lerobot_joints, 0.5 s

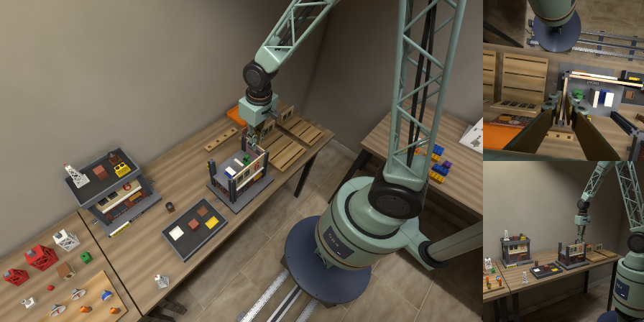R joints 67 18 133 0 30 11, 228 -471 174, 0 0 -100, 98 19 0, 11. Torso joints 30. Base. Camera 640 36 930, -33 -49 -80, -83 55 1
{"j1.pos": 67.3, "j2.pos": 17.7, "j3.pos": 132.7, "j4.pos": 0.3, "j5.pos": 29.6, "j6.pos": 11.5, "grip.pos": 6, "t1.pos": 30.4, "forward.pos": 0.0, "left.pos": 0.0, "turn_left.pos": 0.0}

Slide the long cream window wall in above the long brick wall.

{"j1.pos": 67.3, "j2.pos": 17.7, "j3.pos": 132.7, "j4.pos": 0.3, "j5.pos": 29.6, "j6.pos": 11.5, "grip.pos": 14, "t1.pos": 30.4, "forward.pos": 0.0, "left.pos": 0.0, "turn_left.pos": 0.0}
